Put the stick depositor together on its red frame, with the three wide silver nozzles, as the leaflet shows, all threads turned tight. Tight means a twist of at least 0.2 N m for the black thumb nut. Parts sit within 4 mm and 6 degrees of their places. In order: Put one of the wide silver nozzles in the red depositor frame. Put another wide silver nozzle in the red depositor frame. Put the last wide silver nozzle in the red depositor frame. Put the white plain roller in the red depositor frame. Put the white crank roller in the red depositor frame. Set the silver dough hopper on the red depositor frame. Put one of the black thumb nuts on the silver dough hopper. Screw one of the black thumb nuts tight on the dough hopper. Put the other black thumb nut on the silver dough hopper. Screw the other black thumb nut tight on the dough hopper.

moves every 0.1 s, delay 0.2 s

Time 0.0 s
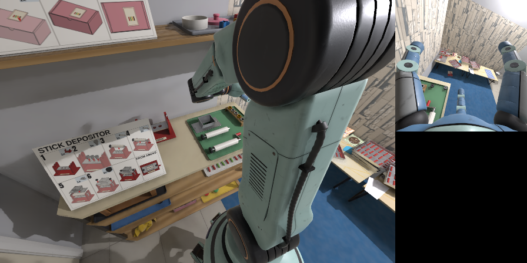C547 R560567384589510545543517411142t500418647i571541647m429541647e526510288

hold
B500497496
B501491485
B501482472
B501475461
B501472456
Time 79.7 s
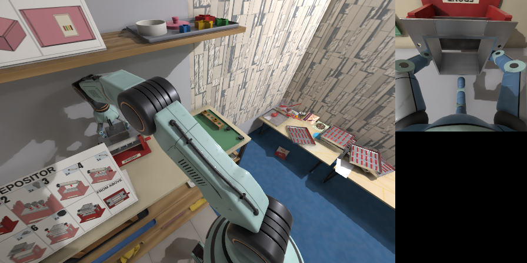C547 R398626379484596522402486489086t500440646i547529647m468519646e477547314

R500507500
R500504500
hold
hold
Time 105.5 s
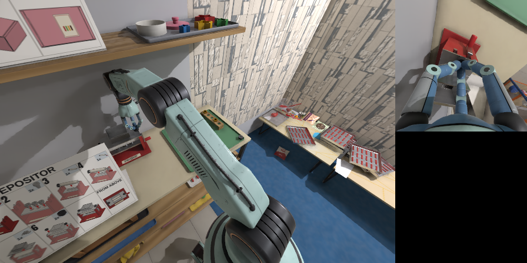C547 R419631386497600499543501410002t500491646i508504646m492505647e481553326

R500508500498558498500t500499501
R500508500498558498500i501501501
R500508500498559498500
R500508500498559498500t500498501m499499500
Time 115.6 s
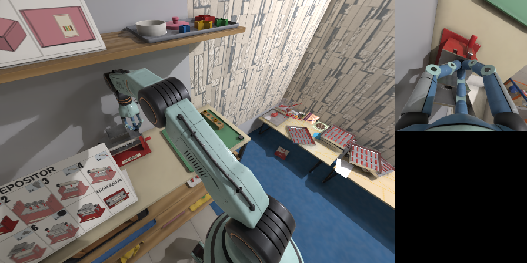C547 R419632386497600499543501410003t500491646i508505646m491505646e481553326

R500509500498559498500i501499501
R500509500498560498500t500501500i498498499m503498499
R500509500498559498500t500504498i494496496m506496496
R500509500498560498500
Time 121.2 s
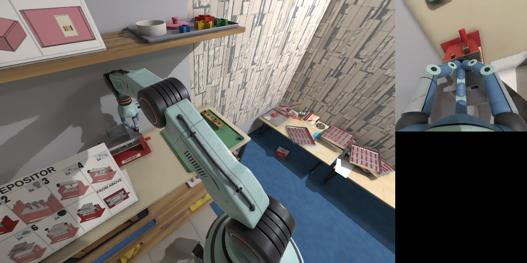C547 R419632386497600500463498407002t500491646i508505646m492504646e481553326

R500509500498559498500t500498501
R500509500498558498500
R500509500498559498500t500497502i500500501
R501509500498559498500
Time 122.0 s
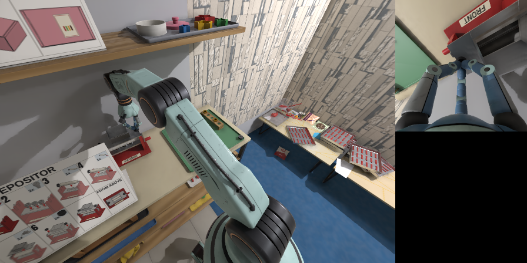C547 R419632386497600499416498554002t500492646i509504647m492505646e481553326

R501510500498559498500t500496502
R501510500498559497500
R500510500498558497500t500495502i498504501m496496502
R501510500498559498500
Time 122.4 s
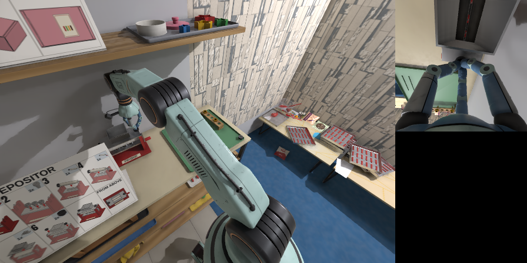C547 R419632386496600499487500599002t500491646i510501646m494506646e481553326

R501510500499560498500m496498502
R500510500499559497500i498506501m495498502
R500510500498555498500i498507501m494499502
R500510501499535498500i498508501m493500502
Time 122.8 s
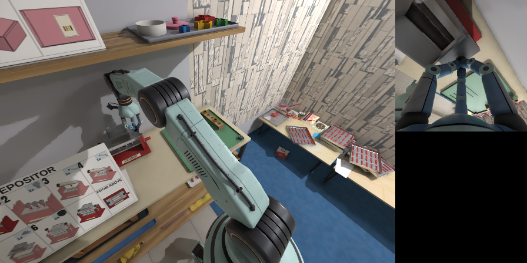C547 R419632386497600499568503573001t500490647i509500646m495504646e481553326

Ri498509502
R500510501500503499500i498509501
Rt500497502i498510502m494501503
Ri498510502
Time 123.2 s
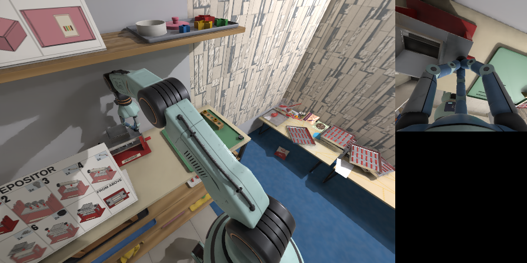C547 R419632386497600499592503540001t500490646i509502646m493503646e481553326

R501508501t500490502i504514502m488504502
R501502501t500479501i515521501m476511501
R501495501499497500500t500476500i519521500m473513500
R500493501499476501500t500484499i520517500m481511500
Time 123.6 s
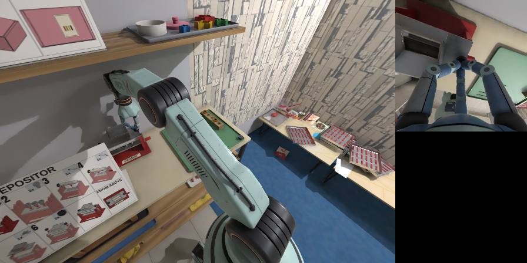C547 R419632386497600499592503540002t500490646i507504646m492504646e481553326

R499495500500454502500t500494500i508500500m499503500
R499500499500445503500t500499500i501492500m507499500
R499501500500443504500i497489500
R500500501501443504500t500502500
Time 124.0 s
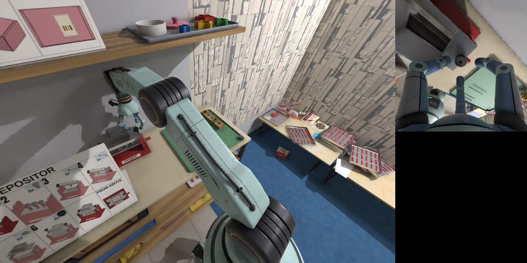C547 R420630386496600498564504576049t500470646i526523646m470515647e482553326

R500500500501443505500t500504500m502499500
R500500500501443505500
R500500500502444505500
R500500500502444505500
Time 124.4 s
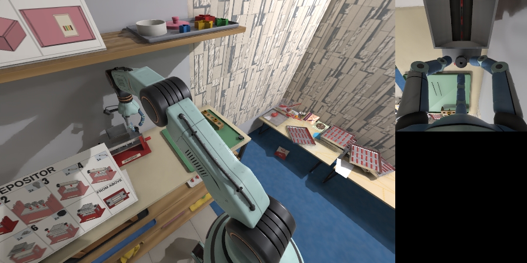C547 R420630386494600495483504599039t500472647i523514646m476513647e482553326

R500500500502443506500
R500501501502443506500
R500501500503443506500
R499501500504443507500i502500501
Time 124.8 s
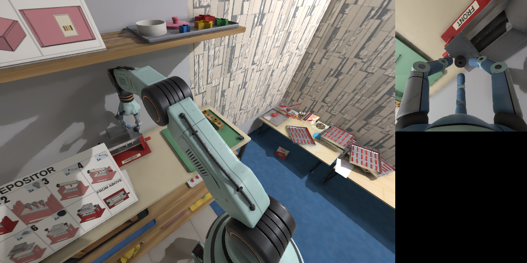C547 R419630386491599493415496552036t500473646i521513646m477513647e483553327

R500500500504443507500i502500501
R500500501504443507500
R500501500504448507500
R500507500503467504500i499500500
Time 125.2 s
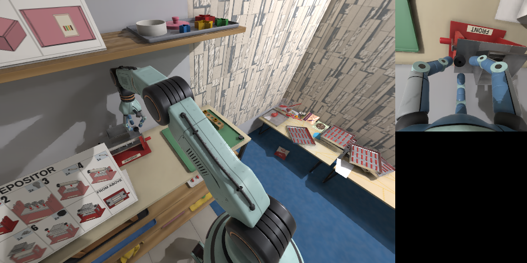C547 R419630386490599492403488479037t500473646i523513647m477513647e483553328

R500512500501488501500
R499514499500497500500
R499512499500499500500
R500507499
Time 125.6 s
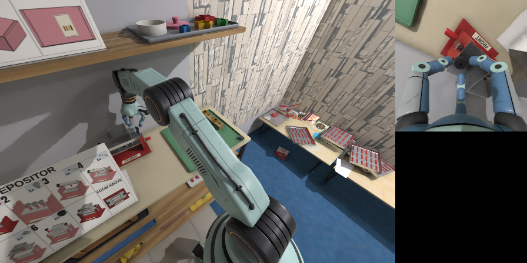C547 R419633386489599490427485434037t500473647i523513647m477513647e483555329

R500502500
hold
hold
R499500501500492500500t500506500i495497500m506497500
R499499501500485501500t500512500i489494500m511494500
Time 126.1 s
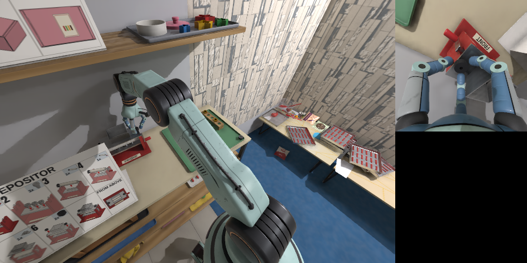C547 R419636386489599490427485433037t500473647i523513647m477513647e483555329

R500500500500490500500t500512500i489494500m511494500
R500500500500497500500t500503499i497498498m503498498
Rt500509494i486490490m511494492
Rt500518488i476484481m521488483
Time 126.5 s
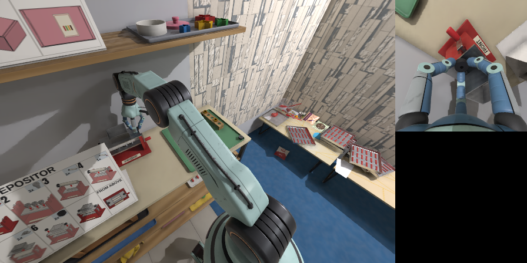C547 R419635386490599489437485424023t500480648i518511648m484509647e482557330

Rt500517490i478486485m519490488
R500499500500501500500t500517491i478486486
R500499500500506500500t500519490i475485483m520489487
R500499500500512500500t500518491i477485485m519490488
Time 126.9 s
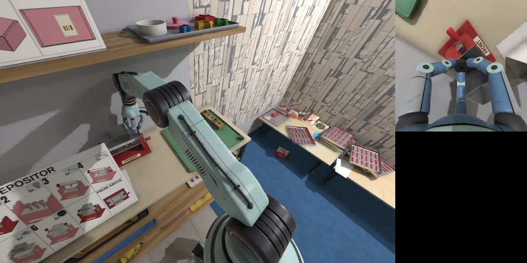C547 R419636386490599489437485424020t500481645i517510646m486508644e482557330

R500499500500515500500t500515492i479487487m516491490
R500499500500516500500t500518491i476487485m518489489
R500499500500513500500t500520489i472486482m520486486
R500499500500509500500t500523488i469485479m522485484
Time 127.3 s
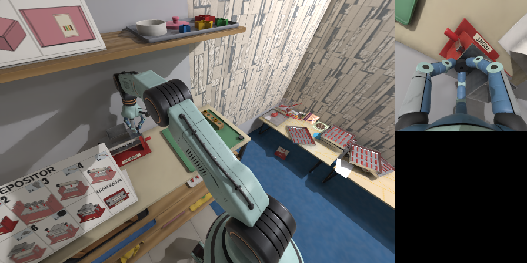C547 R419636386489599490426485434020t500481645i518508646m487509644e483556329

R500499500500506500500
R500499500500505500500
R500499500500505500500t500522487m521484484
R500499500500504500500
